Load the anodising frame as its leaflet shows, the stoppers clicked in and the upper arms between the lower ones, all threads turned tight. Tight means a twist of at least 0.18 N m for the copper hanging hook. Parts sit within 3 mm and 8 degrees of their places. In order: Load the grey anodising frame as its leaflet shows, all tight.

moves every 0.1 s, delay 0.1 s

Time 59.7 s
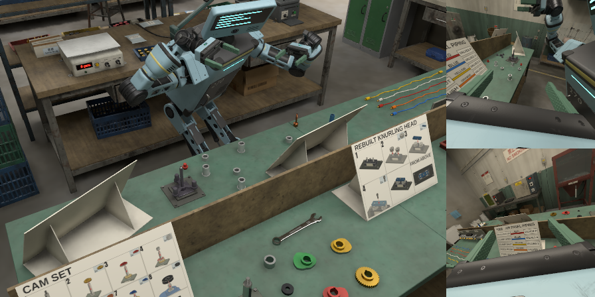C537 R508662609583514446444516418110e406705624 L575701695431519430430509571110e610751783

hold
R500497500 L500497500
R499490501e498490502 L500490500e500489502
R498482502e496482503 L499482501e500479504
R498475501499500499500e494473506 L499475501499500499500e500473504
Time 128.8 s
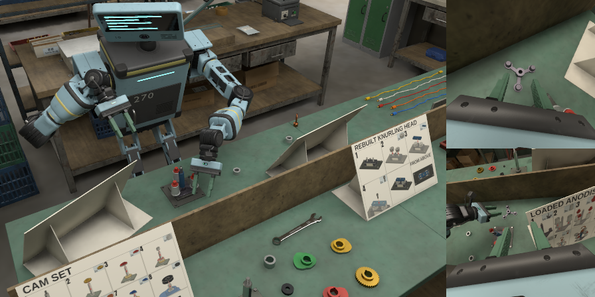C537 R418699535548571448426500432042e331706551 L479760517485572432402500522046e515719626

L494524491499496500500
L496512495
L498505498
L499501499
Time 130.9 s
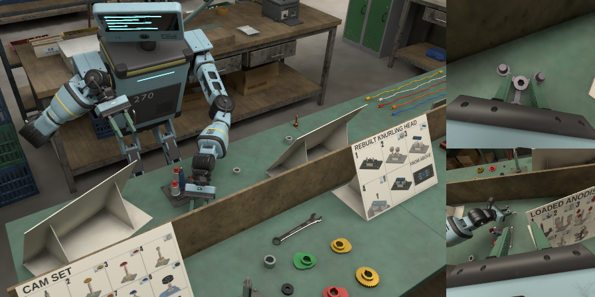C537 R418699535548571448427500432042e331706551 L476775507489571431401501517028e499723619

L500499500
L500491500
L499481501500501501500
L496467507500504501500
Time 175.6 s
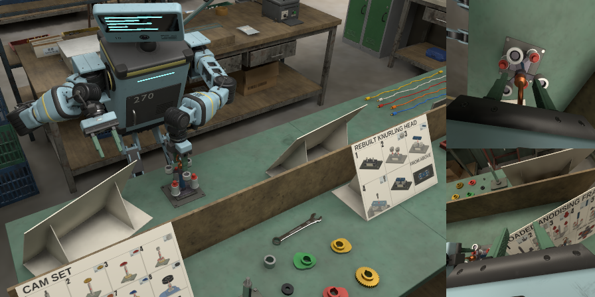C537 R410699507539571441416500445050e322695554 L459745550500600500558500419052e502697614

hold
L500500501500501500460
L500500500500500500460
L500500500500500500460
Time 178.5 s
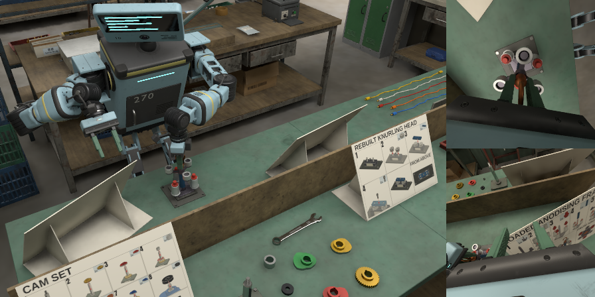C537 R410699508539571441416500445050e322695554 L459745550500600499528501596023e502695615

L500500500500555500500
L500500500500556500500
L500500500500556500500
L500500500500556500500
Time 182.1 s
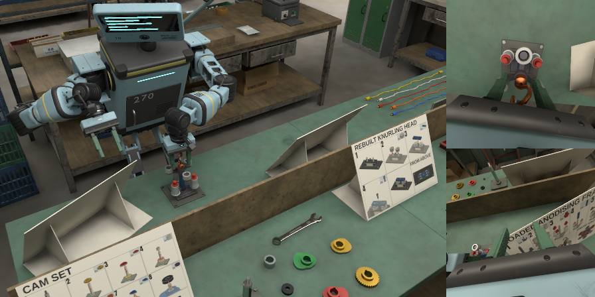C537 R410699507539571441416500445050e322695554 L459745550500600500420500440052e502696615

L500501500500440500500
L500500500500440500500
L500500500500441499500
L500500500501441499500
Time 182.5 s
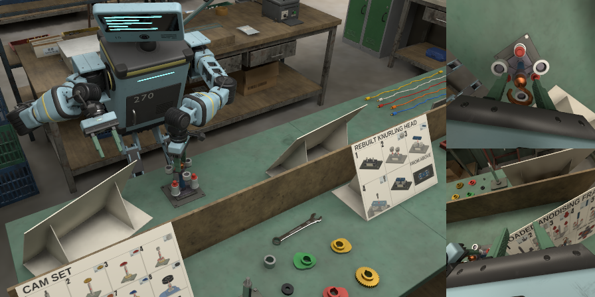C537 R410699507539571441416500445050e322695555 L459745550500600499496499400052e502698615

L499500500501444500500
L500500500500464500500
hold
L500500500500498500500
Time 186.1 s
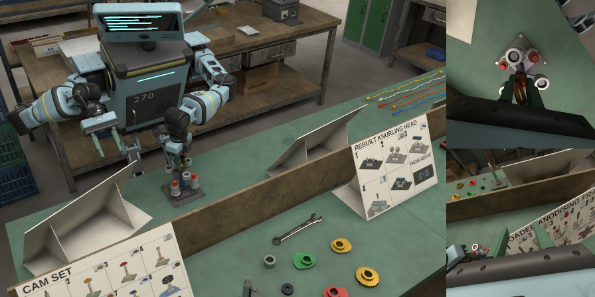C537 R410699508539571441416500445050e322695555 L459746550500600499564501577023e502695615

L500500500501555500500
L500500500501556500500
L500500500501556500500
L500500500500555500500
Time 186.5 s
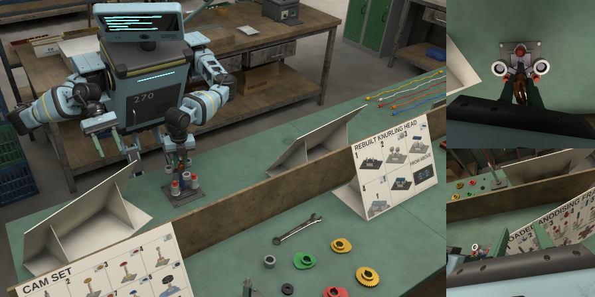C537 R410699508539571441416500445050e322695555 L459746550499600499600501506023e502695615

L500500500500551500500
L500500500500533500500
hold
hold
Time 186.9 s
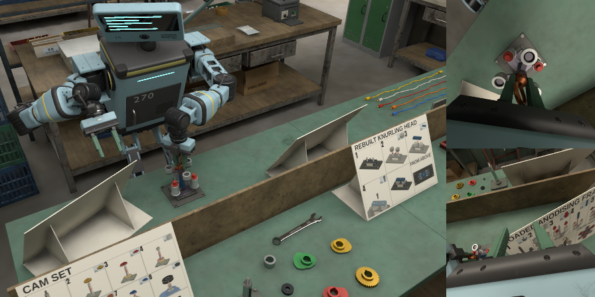C537 R410699507539571441416500445050e322695555 L459746550499600499591500458023e502695615

hold
L500500500500500500529
hold
hold
hold
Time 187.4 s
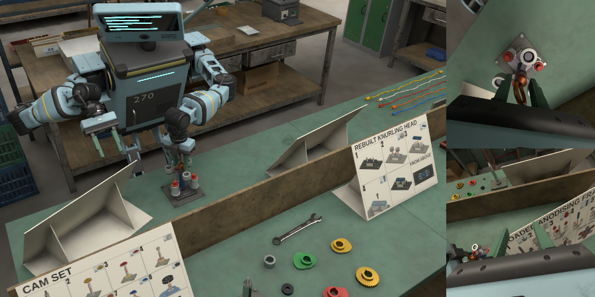C537 R410699507539571441416500445050e322695555 L459746550499600499591500458050e502695615

hold
hold
L500500500500487499500
L500500500501463499500
L500500500501446500500
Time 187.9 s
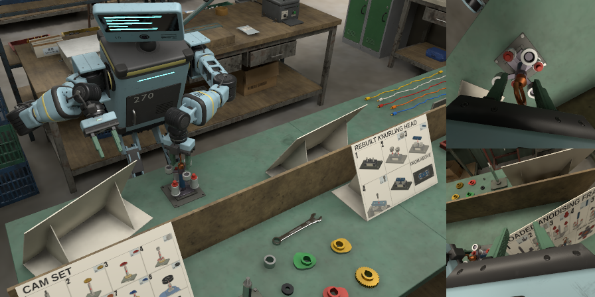C537 R410699508539571441416500445050e322695555 L459746550500600500596500471052e502694615

L500500500500441500500
L500500500500441499500
L500500500500440499500
L500500500500440500500
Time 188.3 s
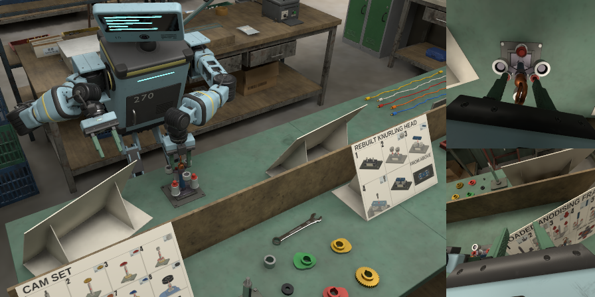C537 R410699508539571441416500445050e322695555 L459746550500600500584500554052e502695614

L500500500500440500500
L500500500500440500500
L500500500500440499500
L500500500500440499500
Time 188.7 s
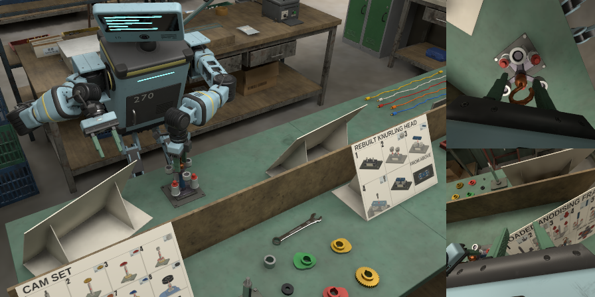C537 R410699507539571441416500445050e322695555 L459746550500600500510500599052e502695615

L500500500500441500500
L500500500500441500500
L501500500500440500500
L500500500500440499500
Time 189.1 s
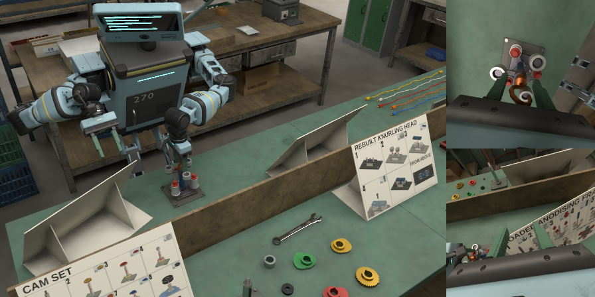C537 R410699508539571441416500445050e322695555 L459746550500600500430500571052e502695615

L500500500501440499500
L500500500501440500500
L500500500500440500500
L500500500500440499500
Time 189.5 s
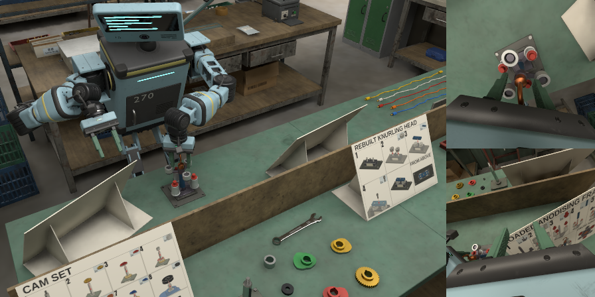C537 R410699507539571441416500445050e322695555 L459746550499600500400499491052e502696615

L500500500500440499500
L499501500500441499500
L500501500500440500500
L500500500500440500500
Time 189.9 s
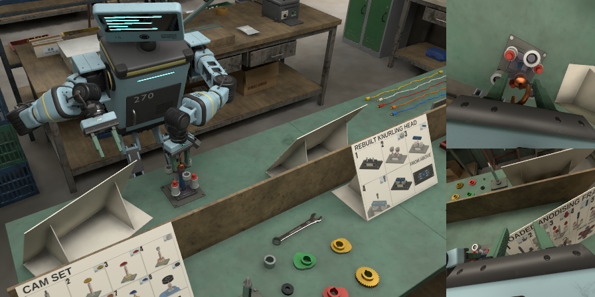C537 R410699507539571441416500445050e322695555 L459746550500600500444500417052e502696615

L500500500500440500500
L500500500501440499500e498505500
L500500500501440499500
L500500500500454500500
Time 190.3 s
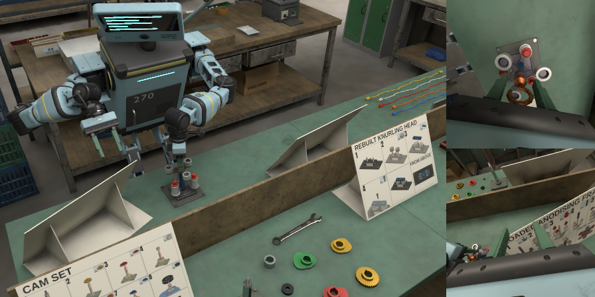C537 R410699508539571441416500445050e322695555 L459746550500600500529500404052e501698614

L500500500500477500500
hold
hold
hold
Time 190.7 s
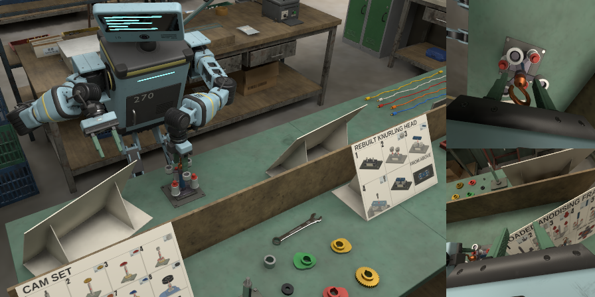C537 R410699508539571441416500445050e322695555 L459746550500600500558500418052e502698615

L500500500500500500460
L500500500500500500460
L500500500500500500460
L500500500500500500490
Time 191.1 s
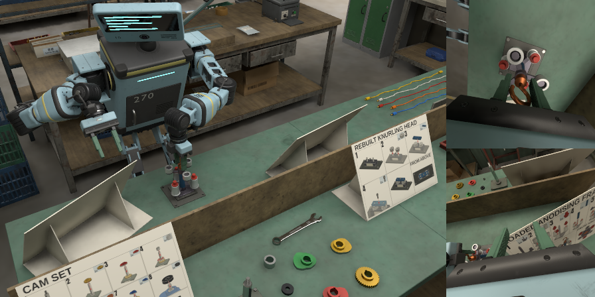C537 R410699508539571441416500445050e322695555 L459746550500600500557500418024e502698615

L501501500500500500490
L501500500500500500475
hold
hold
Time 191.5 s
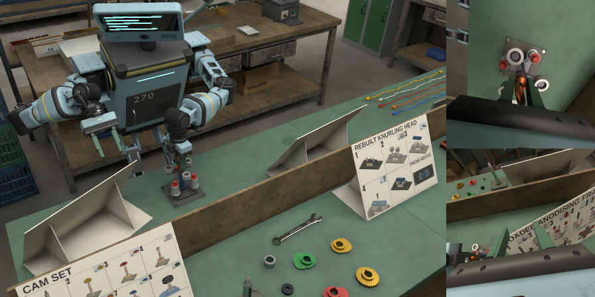C537 R410699508539571441416500445050e322695555 L459746550500600500558500418023e502698615

L500500499500512500500
L500500499500534500500
L500500500500550501500
L500500500500555501500
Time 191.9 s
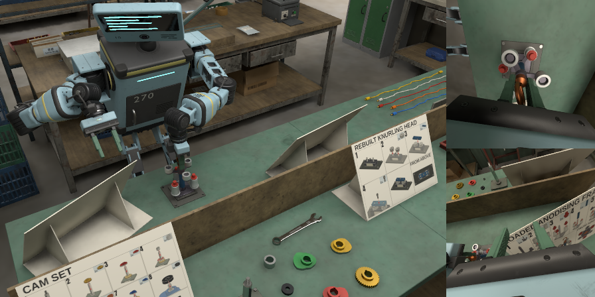C537 R410699508539571441416500445050e322695555 L459746550500600500519500402023e502698615

L500500500500556501500
L500500500500556501500
L500500500500556501500
L500500500499555500500
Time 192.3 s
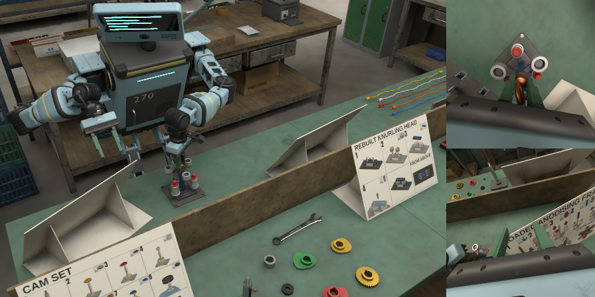C537 R410699507539571441416500445050e322695555 L459746550500600500440500420023e502697614

L500500500499555500500
L500500500500556501500
L500500500500556501500
L500500500500556501500
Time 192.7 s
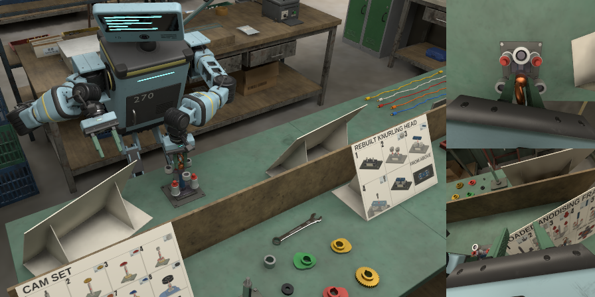C537 R410699507539571441416500445050e322695555 L459746550500600500401500489023e502696614

L500500500500555501500
L500500500500555501500
L500500500500555502500
L500500500500556502500
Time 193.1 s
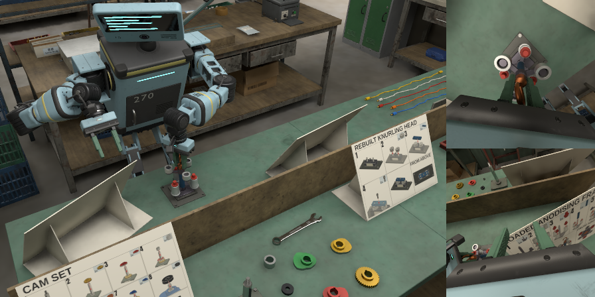C537 R410699508539571441416500445050e322695555 L459746550501600500424501565023e502696615

L500500500500556501500
L501500500500555501500
L501500500500556501500
L501500500500556501500
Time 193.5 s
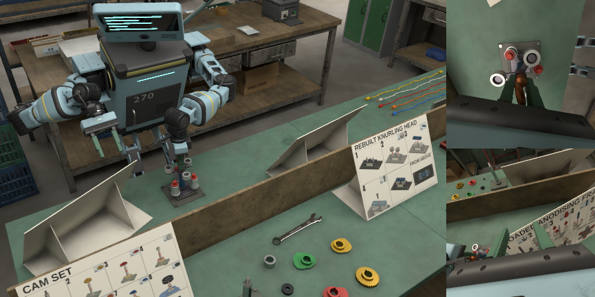C537 R410699507539571441416500445050e322695555 L459746550500600499496501600023e502695615

L501500500500556500500
L500500499500555500500
L500500499500555500500
L500500500500556500500
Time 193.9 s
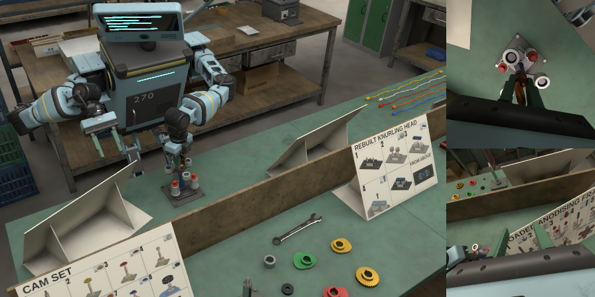C537 R410699508539571441416500445050e322695555 L459746550500600500571500571023e502695615

L500500500500556500500
L501500499500556501500
L501500499500555501500
L500501500500555501500
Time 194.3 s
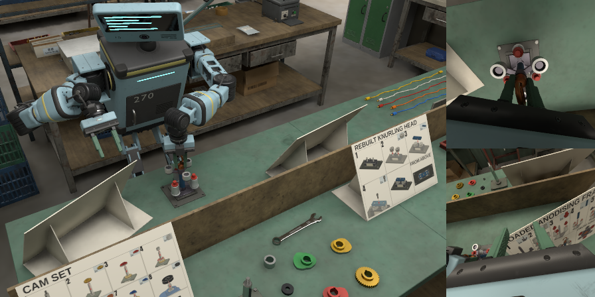C537 R410699508539571441416500445050e322695555 L459746550500600500600500496023e502695615

L500501500499543501500
L500500500500522501500
hold
hold
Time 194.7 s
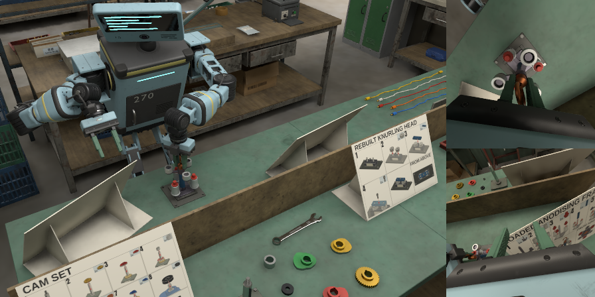C537 R410699508539571441416500445050e322695555 L459746550500600500591500458023e502695615

L500500500500500500529
hold
hold
hold
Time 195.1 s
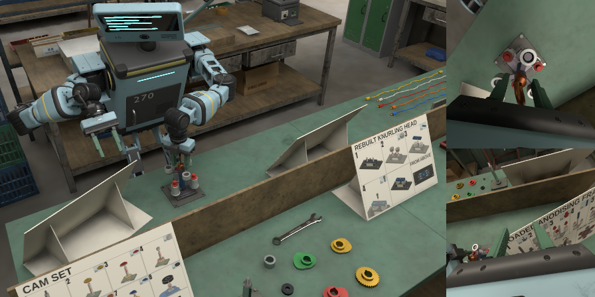C537 R410699507539571441416500445050e322695555 L459746550500600500591500458052e502694615

L500500500500496500500
L500500500500477500500
L500500500500457500500
L500501500500447500500
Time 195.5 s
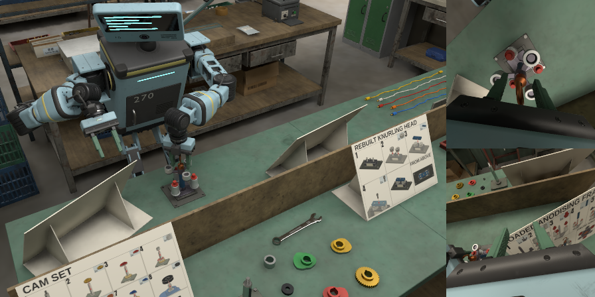C537 R410699507539571441416500445050e322695555 L459746550500600500599500489052e502695615

L500501500500445500500
L500500500500445500500
L500499500500445500500
L500500500501445499500
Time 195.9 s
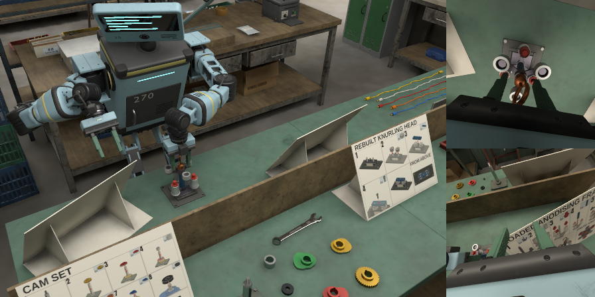C537 R410699507539571441416500445050e322695555 L459746550499600499576501565052e502695615

L500500500501445499500
L500500500500445500500
L500500500500445500500
L500500500500444499500
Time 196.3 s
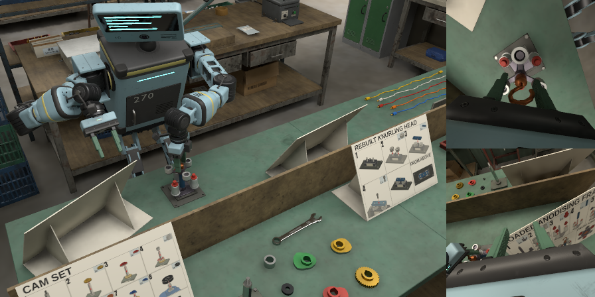C537 R410699507539571441416500445050e322695555 L459746550499600500505500600052e502695615

L500500500500444499500
L500500500500445500500
L500500500500449500500
L500500500500468500500
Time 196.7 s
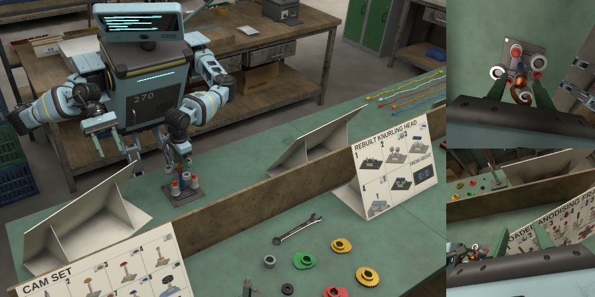C537 R410699507539571441416500445050e322695555 L459746550499600500432500573052e502696615

L500500500500488500500
hold
hold
L500500500500500500460
L500500500500500500460
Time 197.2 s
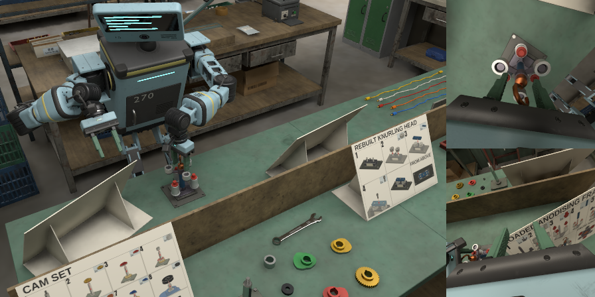C537 R410699507539571441416500445050e322695555 L459746550499600500424500565052e502696615

L500500500500500500460
L500500500500501500465
hold
hold
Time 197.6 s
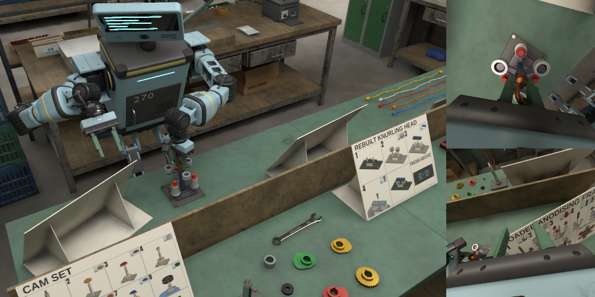C537 R410699508539571441416500445050e322695555 L459746550499600500425500566023e502696615

L500500500500503500500
L500500500500519500500
L501500500500537500500
L501500500500547500500
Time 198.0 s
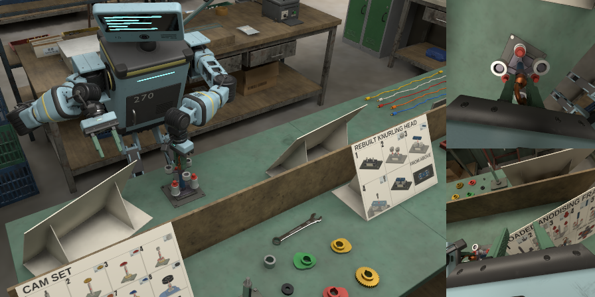C537 R410699507539571441416500445050e322695555 L459746550499600500439500579023e502695615

L501500500500548500500
L501500499500548500500
L500500499500548501500
L500500500500548501500
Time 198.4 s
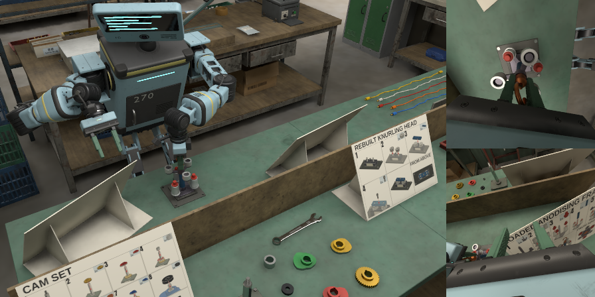C537 R410699508539571441416500445050e322695555 L459746550500600500505500600023e502695614

L500501500499548501500
L500501500500548501500
L501500499500546501500
L500500499500537501500
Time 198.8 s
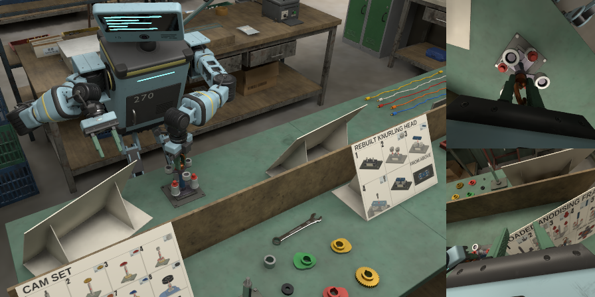C537 R410699508539571441416500445050e322695555 L459746550500600500569500573023e502695615

L500500499500527501500
L500501500500522501500
L500501500500521501500
L500501500500521501500
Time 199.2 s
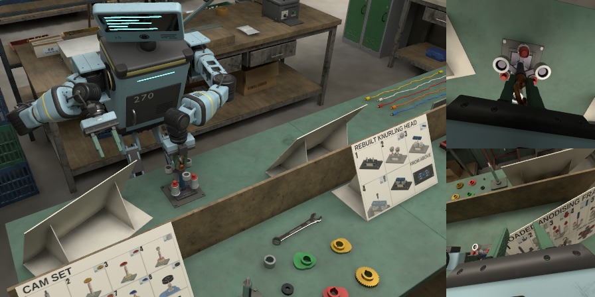C537 R410699508539571441416500445050e322695555 L459746550500600500592500539023e502695615

L500500500500520501500
L500500500500516501500
L500500500500511501500
L500500499500508500500
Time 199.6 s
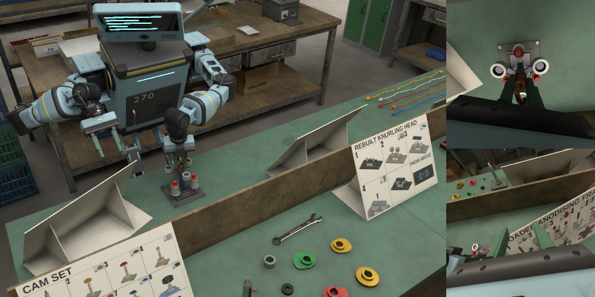C537 R410699508539571441416500445050e322695555 L459746550500600500599500516023e502695615

L500500500500498500500
L500500500500495500500
hold
hold
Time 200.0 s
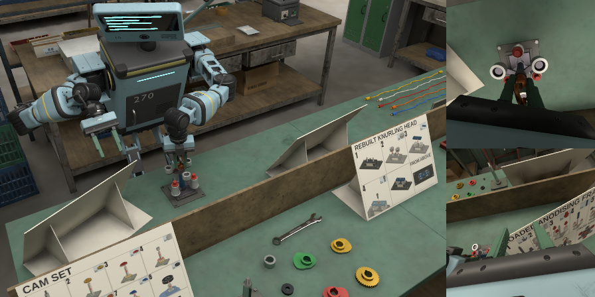C537 R410699507539571441416500445050e322695555 L459746550500600500599500516023e502695615

hold
L500500500500499500533
hold
hold
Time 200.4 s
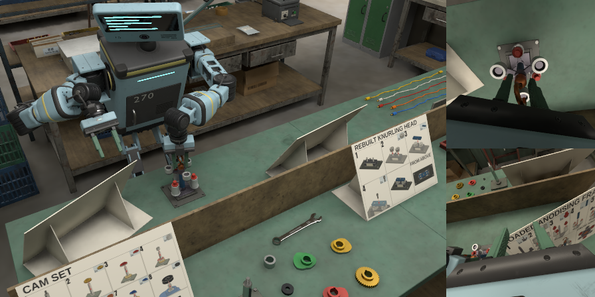C537 R410699507539571441416500445050e322695555 L459746550500600500599500517047e502695615

L500500500
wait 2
L500496500
L500488500
L500476500
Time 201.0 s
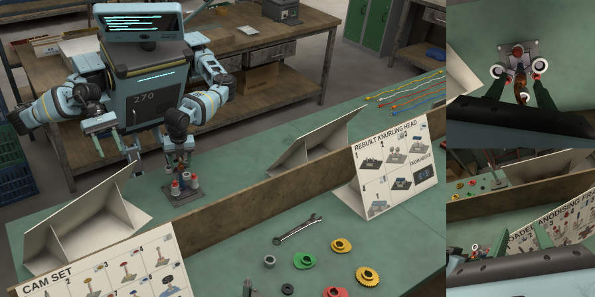C537 R410699507539571441416500445050e322695555 L459745550500600500599500517056e502693615

L500463500
L500455505
L501454516
L502464529
